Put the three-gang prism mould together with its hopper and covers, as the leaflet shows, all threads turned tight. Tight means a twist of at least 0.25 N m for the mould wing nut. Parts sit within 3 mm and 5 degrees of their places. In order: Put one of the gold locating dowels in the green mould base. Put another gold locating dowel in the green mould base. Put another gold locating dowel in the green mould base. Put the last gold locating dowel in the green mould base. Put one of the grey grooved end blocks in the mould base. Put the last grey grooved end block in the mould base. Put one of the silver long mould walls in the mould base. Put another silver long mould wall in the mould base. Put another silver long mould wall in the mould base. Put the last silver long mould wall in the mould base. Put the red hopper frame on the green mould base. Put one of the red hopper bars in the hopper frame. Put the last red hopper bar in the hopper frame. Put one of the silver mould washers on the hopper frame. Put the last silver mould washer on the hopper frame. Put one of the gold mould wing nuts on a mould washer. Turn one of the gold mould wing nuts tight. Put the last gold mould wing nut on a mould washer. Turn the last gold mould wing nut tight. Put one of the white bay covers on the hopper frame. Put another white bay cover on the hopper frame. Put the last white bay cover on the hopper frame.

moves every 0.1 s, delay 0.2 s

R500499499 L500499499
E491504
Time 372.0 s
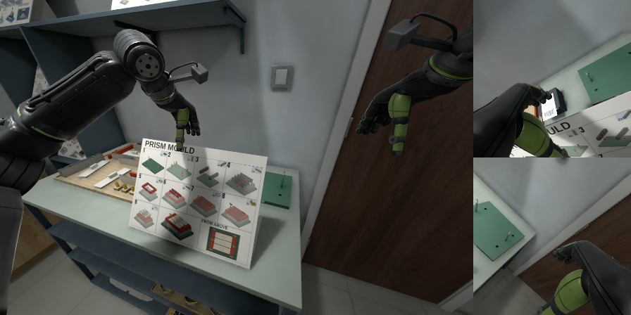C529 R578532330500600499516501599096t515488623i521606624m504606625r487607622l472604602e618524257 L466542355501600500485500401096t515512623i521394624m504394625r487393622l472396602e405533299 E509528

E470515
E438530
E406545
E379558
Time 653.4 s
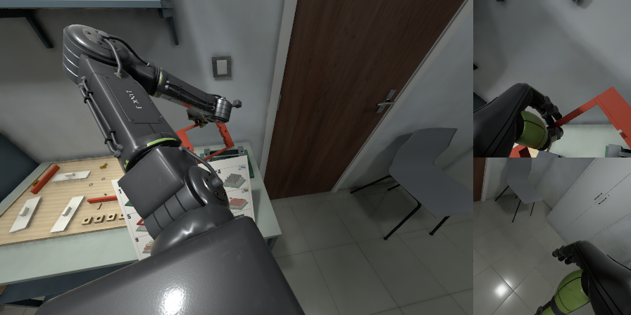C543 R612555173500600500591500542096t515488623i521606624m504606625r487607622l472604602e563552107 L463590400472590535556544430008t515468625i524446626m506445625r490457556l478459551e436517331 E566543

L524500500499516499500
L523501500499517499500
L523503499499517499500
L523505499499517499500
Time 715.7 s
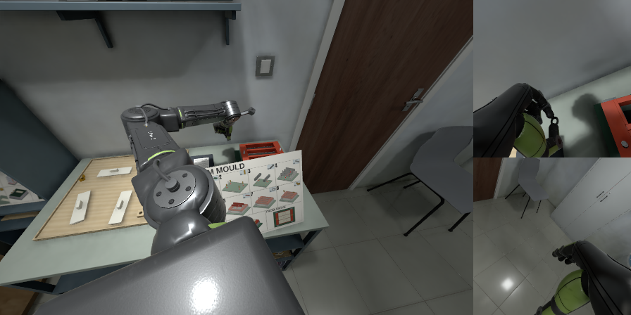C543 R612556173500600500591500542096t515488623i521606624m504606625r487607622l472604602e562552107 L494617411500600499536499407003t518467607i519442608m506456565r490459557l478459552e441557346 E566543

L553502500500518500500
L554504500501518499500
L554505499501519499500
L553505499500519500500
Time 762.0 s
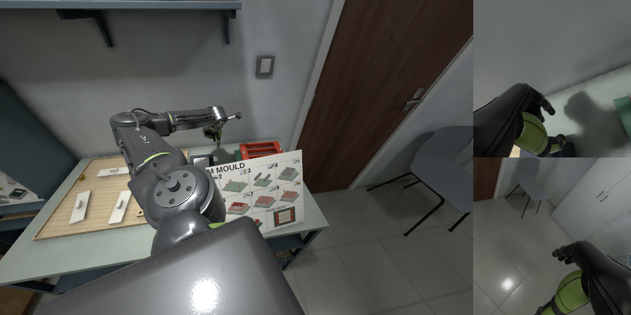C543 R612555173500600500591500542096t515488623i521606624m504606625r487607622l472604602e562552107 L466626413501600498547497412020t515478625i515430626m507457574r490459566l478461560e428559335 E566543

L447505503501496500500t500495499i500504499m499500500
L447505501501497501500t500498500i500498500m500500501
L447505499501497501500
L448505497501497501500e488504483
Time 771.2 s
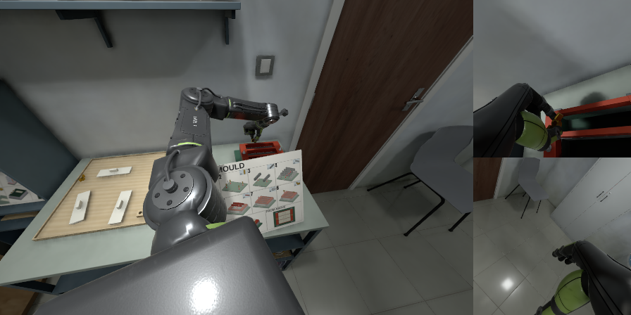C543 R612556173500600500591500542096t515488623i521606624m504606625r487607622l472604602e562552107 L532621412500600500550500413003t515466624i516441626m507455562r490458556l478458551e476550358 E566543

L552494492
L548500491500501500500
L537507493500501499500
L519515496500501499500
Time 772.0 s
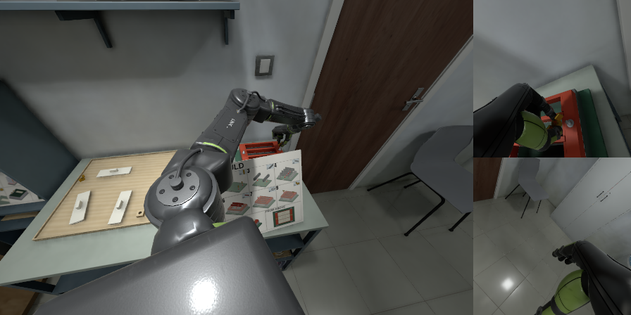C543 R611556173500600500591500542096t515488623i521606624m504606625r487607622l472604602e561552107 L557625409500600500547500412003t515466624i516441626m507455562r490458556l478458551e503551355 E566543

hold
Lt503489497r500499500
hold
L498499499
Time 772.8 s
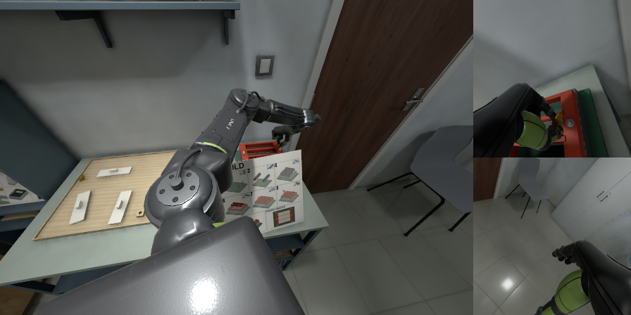C543 R611556173500600500591500542096t515488623i521606624m504606625r487607622l472604602e562552107 L557625409500600500547500412003t517466624i516441626m507455562r490457556l478458551e503551356 E566543

L504505504503500500500
L504507504
L501507502501500500500t500489496
L500504500
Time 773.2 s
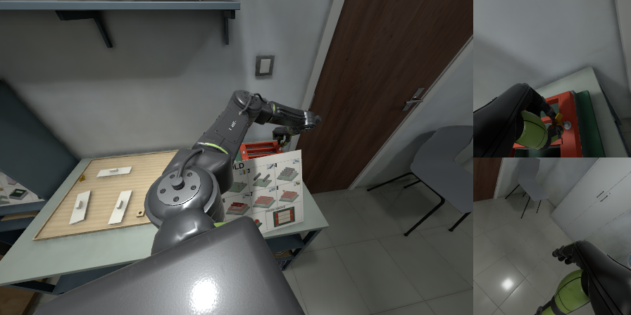C543 R611556173500600500591500542096t515488623i521606624m504606625r487607622l472604602e561552107 L559628410500600502547502412003t517466624i516441626m507455562r490457556l478458551e505553355 E566543

hold
hold
hold
hold
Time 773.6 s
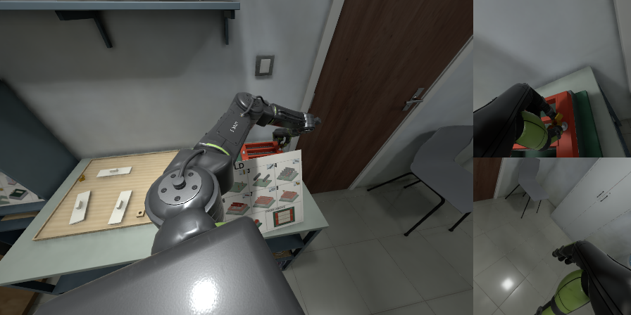C543 R611556173500600500591500542096t515488623i521606624m504606625r487607622l472604602e562552107 L559628410500600503547503412003t516466624i516441626m507455562r490457556l478458551e506554355 E566543

L499500500
hold
L499500499
L499500499
hold
L500500500
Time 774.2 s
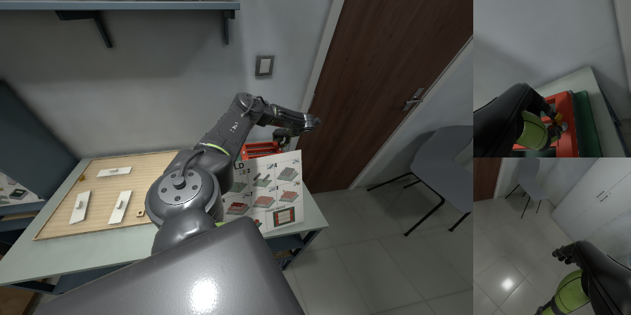C543 R611556173500600500591500542096t515488623i521606624m504606625r487607622l472604602e561552107 L559629410500600503547503412003t516466624i516441626m507455562r490457556l478458551e506554355 E566543

hold
hold
hold
L499499499
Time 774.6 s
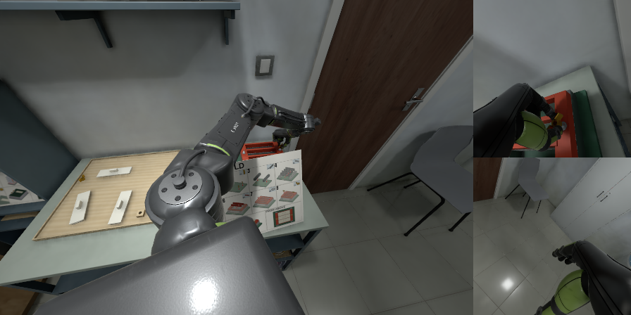C543 R611556173500600500591500542096t515488623i521606624m504606625r487607622l472604602e561552107 L559629411500600503547503412003t516466624i516441626m507455562r490457556l478458551e506554355 E566543

L499500499
L499501500
L499503500
L499504499
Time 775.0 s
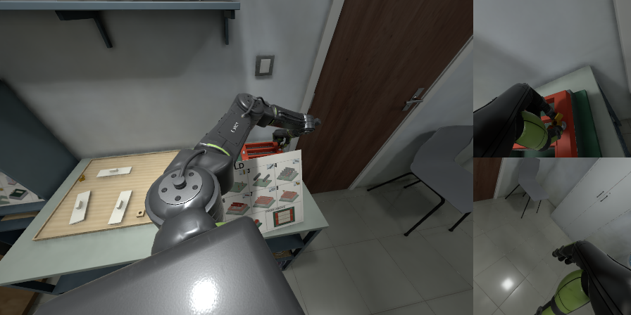C543 R611556173500600500591500542096t515488623i521606624m504606625r487607622l472604602e562552107 L559630410500600503547503412003t516466624i516441626m507455562r490457556l478458551e507555355 E566543

L499504499
L499504500
L498502500
L498500499
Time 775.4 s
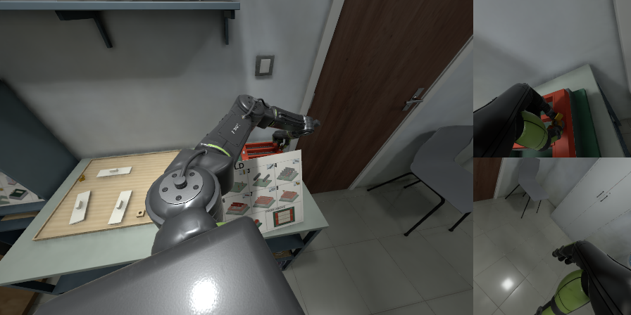C543 R611556173500600500591500542096t515488623i521606624m504606625r487607622l472604602e561552107 L559632411500600503547503412003t516466624i516441625m507455562r490457556l478458551e507556354 E566543

L499499499
hold
hold
hold
hold
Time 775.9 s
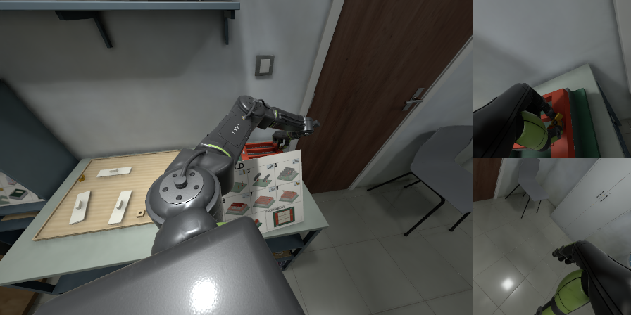C543 R611556173500600500591500542096t515488623i521606624m504606625r487607622l472604602e561552107 L559632410500600503547503412003t516466624i516441626m507455562r490457556l478458551e507556354 E566543

hold
Lt500494499i501505499
L498499499t500499500i500501500
Lt500502500i500498500
Lt500504500i499496500
Lt499511500i499489499m500500502r500501502l500501501
Lt499516500i499484499m500501507r500503504l501503503
Lt499511500i499488499m500501505r500501505l501501504
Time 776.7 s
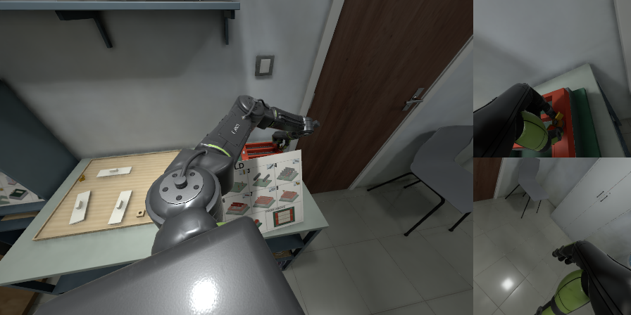C543 R611556173500600500591500542096t515488623i521606624m504606625r487607622l472604602e561552107 L559632410500600503547503412011t516471624i516435626m507455563r490457556l478458551e507556354 E566543

Li500494500m499500506r500501503l500500505
Lm499500506r500500502l500501505
Lr500500502
L501497498m500500503r500500502l501501503
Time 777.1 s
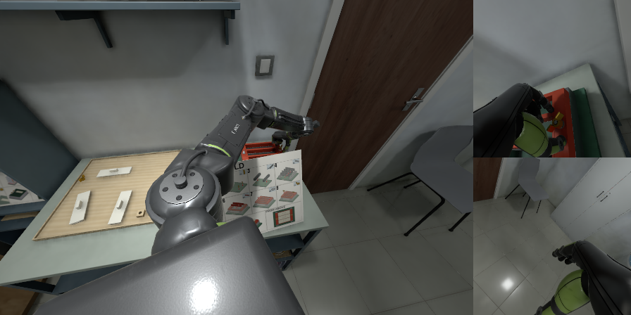C543 R611556173500600500591500542096t515488623i521606624m504606625r487607622l472604602e561552107 L559632410500600503547503412027t515482624i515423625m506456571r490459561l478460557e507556354 E566543

L505493495498500499500r500500502
L511493494497500498500r500500502
L517496496499501499500r500500502
L519499493r500500502
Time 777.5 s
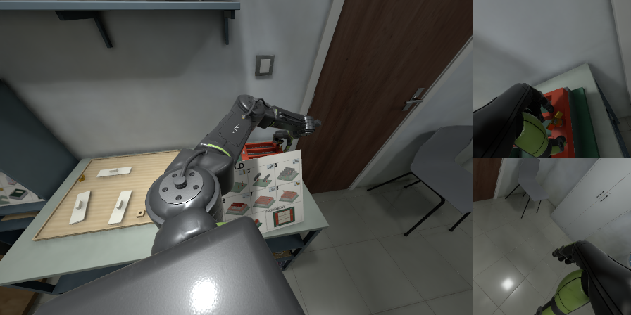C543 R611556173500600500591500542096t515488623i521606624m504606625r487607622l472604602e562552107 L563630409501600500547500412028t515482624i515423625m506456574r490459564l479461560e508555354 E566543

L515499485500501500500
L506499478500502499500i500503500
L494499476i500505500
L484499482500502500500i500507500
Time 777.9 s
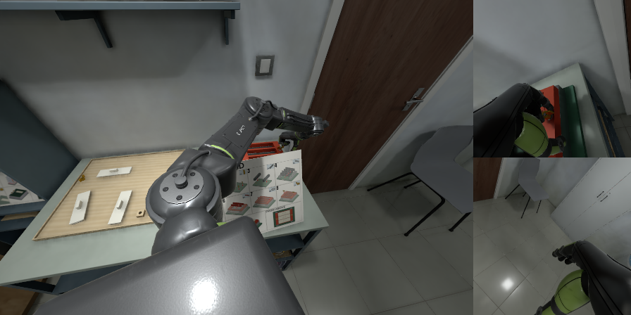C543 R611556173500600500591500542096t515488623i521606624m504606625r487607622l472604602e561552107 L567630402501600501545500411030t515482624i515419625m506456574r490459566l479461560e511555353 E566543

L476499493i500507500
L476499505i500504500e480495506
L480499516499501500500e487498503
L490500521i499498500e498501501
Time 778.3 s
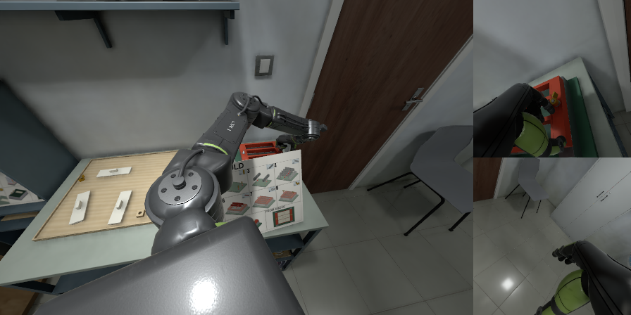C543 R611556173500600500591500542096t515488623i521606624m504606625r487607622l472604602e561552107 L559630401501600501543500410025t515482624i516429625m506456574r490459566l479461560e502553356 E566543

L501501523500501500500i499495500
L512500518i499492500
L521500509500501500500i499492500
L522499496500502500500i499494500
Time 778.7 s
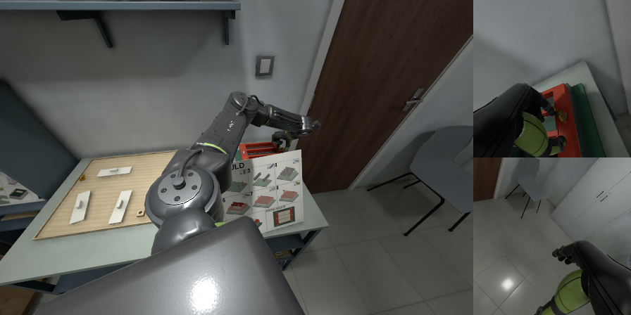C543 R612556173500600500591500542096t515488623i521606624m504606625r487607622l472604602e562552107 L560630408501600500542500409025t515482624i515427625m506456574r490459566l479461560e505554355 E566543

L518499484
L508499478501502499500i501501500
L496498476i502504501
L485499481500502500500i502507501
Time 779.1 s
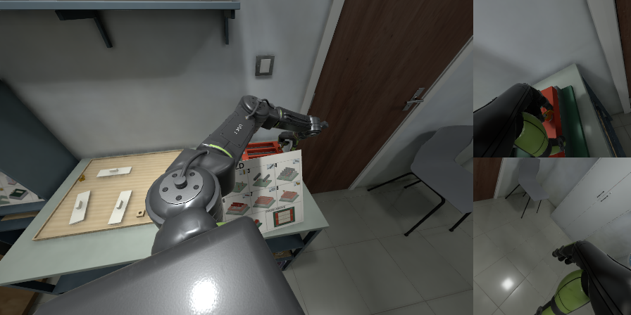C543 R611556173500600500591500542096t515488623i521606624m504606625r487607622l472604602e561552107 L567631404501600501540500408031t515482624i514417625m506456574r490459566l479461560e509555354 E566543

L478499491i500509500e478494507
L475499502i499507499e479496505
L478500514500501500500i499503499e485499504
L488500521i499499500e496502502
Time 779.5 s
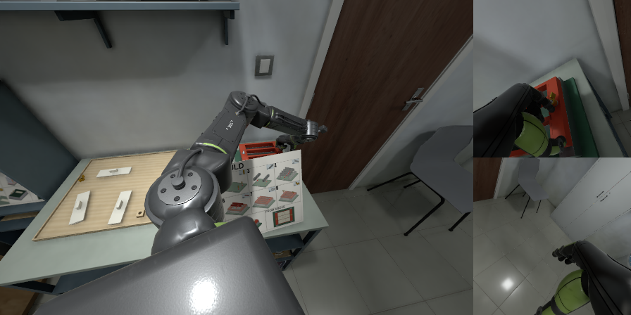C543 R611556173500600500591500542096t515488623i521606624m504606625r487607622l472604602e561552107 L560631399502600501538500407026t515482624i516427625m506456574r490459566l479461560e500553356 E566543

L499500524e509503498
L510501520500501501500i498494501
L519500511i499492501
L522500499500502500500i499493501
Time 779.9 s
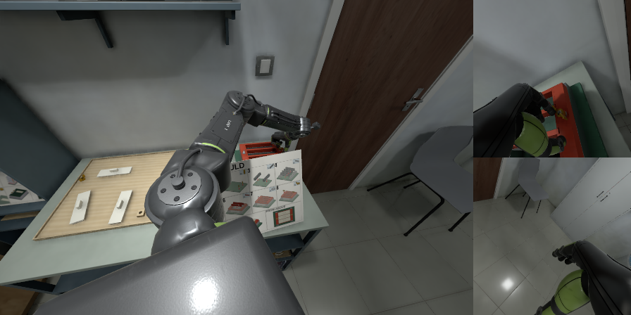C543 R612556173500600500591500542096t515488623i521606624m504606625r487607622l472604602e562552107 L561631409501600501536500407026t515482624i514426625m506456574r490459566l479461560e503554356 E566543

L519499487i500497500
L509498479500502499500i501501500
L498498476
L487498480500501500500i501506500
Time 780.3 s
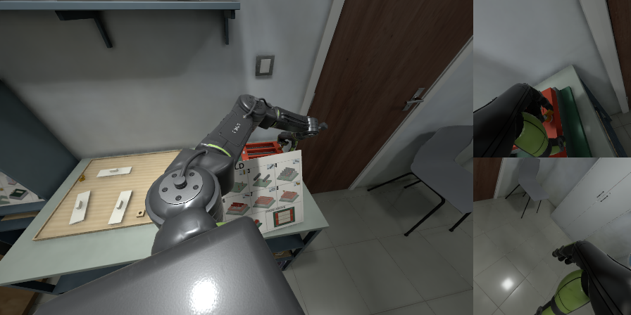C543 R611556173500600500591500542096t515488623i521606624m504606625r487607622l472604602e561552107 L566631404501600500534500406030t515482624i514417626m506456574r490459566l479461560e507554354 E566543

L478499488500501500500i501508499
Re501500499 L475499500500501500500i500508499e478495505
L477500513e483497503
L486500521500501501500i499500500e493501501
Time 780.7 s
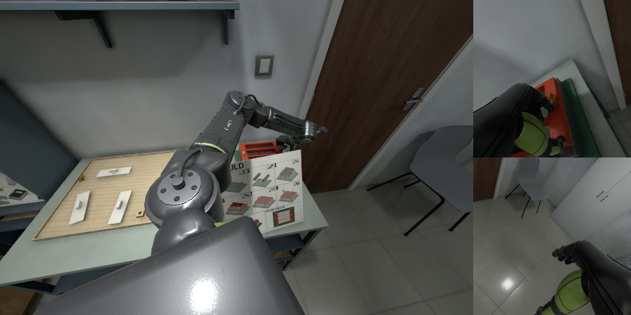C543 R611556173500600500591500542096t515488623i521606624m504606625r487607622l472604602e561552107 L560631399502600501531500405026t515482624i516426625m506456574r490459566l479461560e498552357 E566543

L496500524500501501500e506503499
L508501521500501500500i498494501e516502497
L518501513500501500500i499492501e523504494
L522500501500501500500i499493501
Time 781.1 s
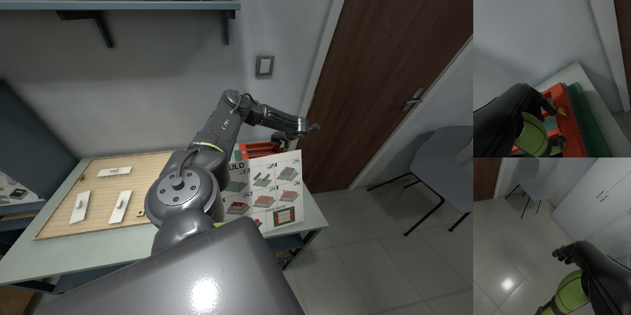C543 R612556173500600500591500542096t515488623i521606624m504606625r487607622l472604602e562552107 L560631408501600500530500404025t515482624i514427625m506456574r490459566l479461560e500553357 E566543

L520499489500501500500i500496500
L511498480500502500500
L500498476i501502500
L488498480500501499500i501506500
